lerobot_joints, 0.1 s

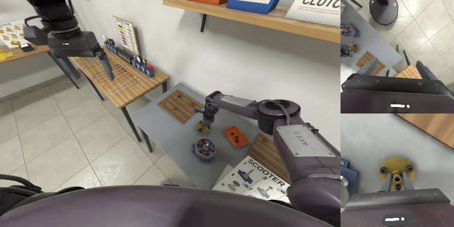R joints 75 20 -116 50 -57 8 -134, 579 -216 37, 1 0 -100, 98 -19 1, 29. L joints -17 146 35 99 -83 52 130, 450 280 529, 0 0 -100, 0 100 0, 110. Torso joints 903. Base. Camera 132 5 756, 60 3 -80, 6 -100 0
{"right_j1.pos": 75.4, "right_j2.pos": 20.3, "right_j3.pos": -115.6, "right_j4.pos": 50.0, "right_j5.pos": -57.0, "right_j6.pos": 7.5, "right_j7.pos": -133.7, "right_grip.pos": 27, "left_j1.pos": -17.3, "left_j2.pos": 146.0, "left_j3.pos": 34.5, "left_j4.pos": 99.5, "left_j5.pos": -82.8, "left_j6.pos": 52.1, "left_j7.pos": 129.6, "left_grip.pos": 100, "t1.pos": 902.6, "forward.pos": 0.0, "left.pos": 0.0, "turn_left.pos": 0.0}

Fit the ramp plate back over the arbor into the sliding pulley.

{"right_j1.pos": 78.1, "right_j2.pos": 22.6, "right_j3.pos": -114.9, "right_j4.pos": 54.7, "right_j5.pos": -59.1, "right_j6.pos": 6.7, "right_j7.pos": -132.9, "right_grip.pos": 0, "left_j1.pos": -17.2, "left_j2.pos": 145.9, "left_j3.pos": 34.5, "left_j4.pos": 99.7, "left_j5.pos": -82.9, "left_j6.pos": 52.1, "left_j7.pos": 129.6, "left_grip.pos": 100, "t1.pos": 902.8, "forward.pos": 0.0, "left.pos": 0.0, "turn_left.pos": 0.0}
